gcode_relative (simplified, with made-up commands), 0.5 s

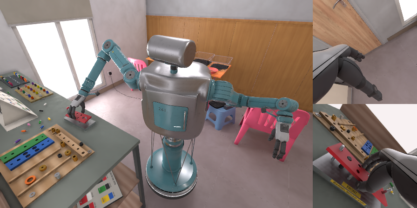R 242 -593 51, 21 -5 -98, 96 -18 21, 42, tips 15 22 124, 23 78 125, 6 80 125. L 144 542 48, 0 0 -100, -100 0 0, 96, tips 15 12 123, 21 -106 124, 4 -106 125. Base. Camera 832 165 676, -78 -28 -56, -33 94 -1

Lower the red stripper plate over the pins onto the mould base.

T1 G91 G1 X0.5 Y1.0 Z9.4 A0.0 B0.0 C0.0 S45.3
T1 M100 (thumb) -1.9 -21.9 4.9
T1 M100 (index) 0.3 11.7 0.7
T1 M100 (middle) 0.3 16.0 3.2
